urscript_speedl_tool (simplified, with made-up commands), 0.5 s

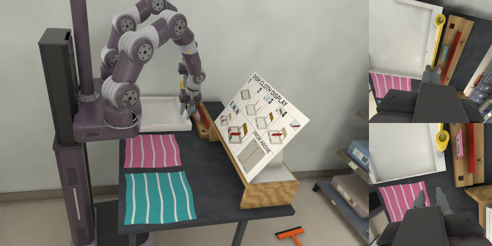R 65 623 1132, -13 97 20, 98 9 19, 30. L 63 575 1349, 1 100 0, 98 -1 20, 3. Base. Camera 767, 5 52 85, 100 -9 0

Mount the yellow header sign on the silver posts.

right: speedl(in_tool([0.000, 0.000, 0.000, 0.00, 0.00, 0.00]), a=5)
right: rq_move(174)
left: speedl(in_tool([0.001, 0.001, 0.024, 0.00, 0.00, 0.00]), a=5)
left: rq_move(255)
set_base([0.000, 0.000, 0.000])
